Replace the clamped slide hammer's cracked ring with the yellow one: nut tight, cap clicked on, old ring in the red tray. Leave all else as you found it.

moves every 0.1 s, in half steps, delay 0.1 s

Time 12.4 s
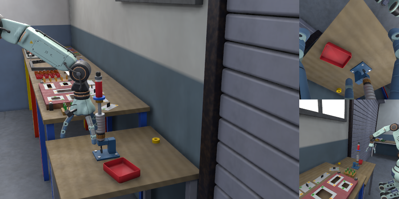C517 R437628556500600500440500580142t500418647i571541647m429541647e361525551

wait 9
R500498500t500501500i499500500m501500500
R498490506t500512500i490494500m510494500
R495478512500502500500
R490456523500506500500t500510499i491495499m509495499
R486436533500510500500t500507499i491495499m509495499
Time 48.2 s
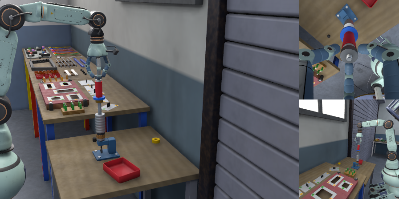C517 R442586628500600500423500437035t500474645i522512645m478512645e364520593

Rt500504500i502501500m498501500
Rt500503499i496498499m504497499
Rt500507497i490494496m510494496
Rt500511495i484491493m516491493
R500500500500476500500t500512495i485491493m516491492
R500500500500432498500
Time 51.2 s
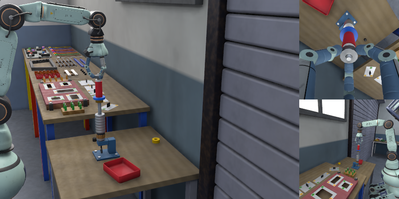C517 R442586628500600500432500573028t500478646i519511646m481510646e364520593

R500498500500390500500
R500498500500392500500
R500500500502416500500t500505498i493495497m508496497
R500500500502462500500t500499500i499500500m500499500
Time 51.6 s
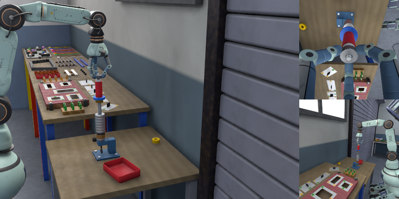C517 R442586628500600500400500499028t500478646i519511646m481511646e364520593

R500500500500516500500t500498500i502501500m498501500
R500500500500566500500t500496500i504502500m497502500
R500500500500594500500t500494500i506503500m494503500
R500500500498602500500i505504500m494503500
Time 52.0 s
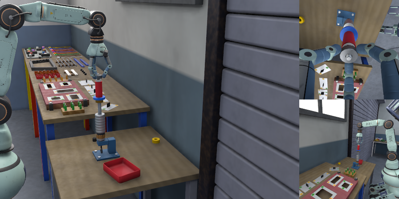C517 R442586628500600500400500506034t500475646i522512646m479512646e363520593

R500500500498604500500m496503500
R500500500500604500500
R500500500500606500500
R500500500500604500500
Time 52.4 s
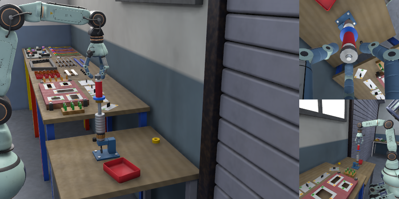C517 R442586628500600500433500574045t500470646i526515646m474515646e363520593

R500500500500604500500
R500500500500604500500
R500500500500604500500
R500500500500604500500
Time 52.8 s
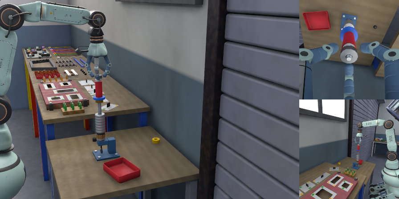C517 R442585628500600500505500600045t500470646i527516646m473515646e363520593

R500500500500604500500
R500500500500602502500
R500500500500604502500
R502500500500604500500
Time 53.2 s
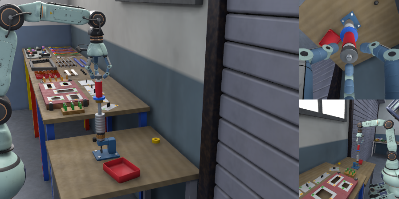C517 R442585628500600500574500567045t500470646i527516646m473515646e363520593

R500500500500606500500
R500500500500606500500
R500500500498604500500
R500500500498604500500
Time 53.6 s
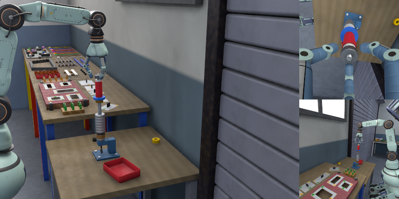C517 R442586628500600500600500495045t500470646i527516646m473515646e363520593

R500500500500606500500
R500500500500606500500
R500500500500604500500
R500500500500604500500
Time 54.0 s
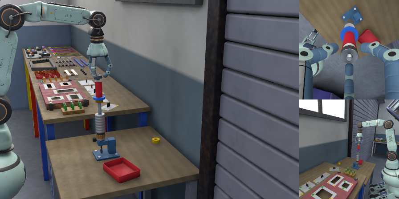C517 R442586628500600500567500426045t500470646i527516646m473515646e364520593

R500500500500604500500t500501500i498499500m502499500
R500500500500604500500t500505499i493496498m507496498
R500500500498578500500t500509500i492495500m508495500
R500500500498538500500t500503499i497498499m503498499
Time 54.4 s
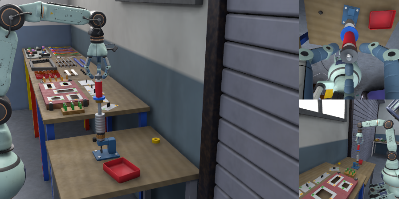C517 R442586628500600501496501400041t500471646i525514646m475514646e364520593

Rt500502501i499499501m501499501
Rt500501500i499499500m501499500
Rt500506498i492495497m508495497
Rt500511496i486492494m514492494
Rt500511495i485492493m515492493
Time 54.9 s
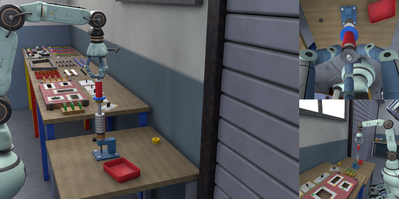C517 R442586628500600500479500402029t500477646i520511646m481511646e364520593

R500498500500476500500
R500498500502436500500
R500498500502406500500t500510496i487492493
R500498500500398498500
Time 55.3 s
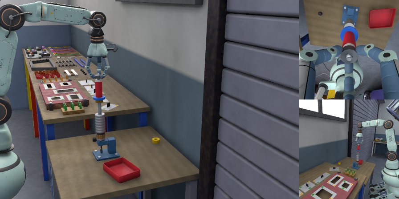C517 R442586628500600500511500401028t500478645i519511645m481510645e364520593

R500498500500398498500
R500498500500396500500
R500498500500396502500
R500498500500394500500
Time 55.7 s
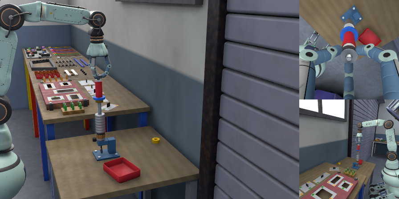C517 R442586628500600500577500437028t500478645i519511645m481510645e363520593

R500498500502398500500
R498498500500398500500
R500498500500398500500
R500498500500398500500
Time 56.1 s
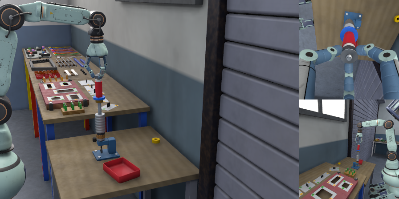C517 R442586628500600500600500510028t500478645i519511645m481510645e363520593

R500498500500398500500
R500498500500396500500
R500498500500394500500
R500498500500396500500
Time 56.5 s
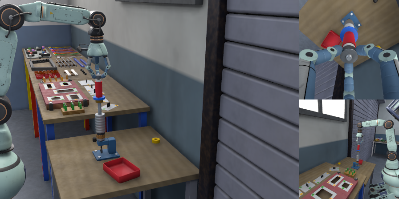C517 R442585628500600500564500577028t500478645i519511645m481510645e363520593

R500498500500398500500
R500498500500396500500i488491494
R500498500500398500500
R500498500500396500500
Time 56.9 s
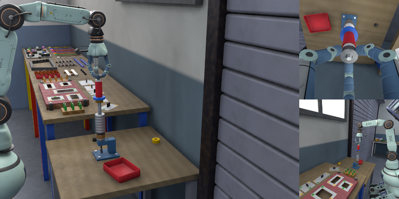C517 R442585628500600500492500600028t500478645i519511645m481510645e363520593

R500498500500398500500
R500498500500396500500
R500498500500396500500
R500498500500396500500
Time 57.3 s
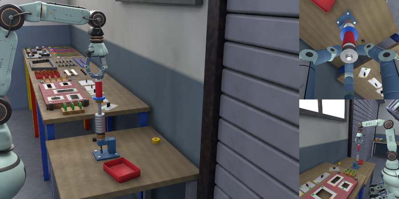C517 R442585628500600500425500566028t500478645i519511646m481511645e363520593

R500498500500396500500
R500498500500396500500
R500500500500418500500
R500500500500462500500
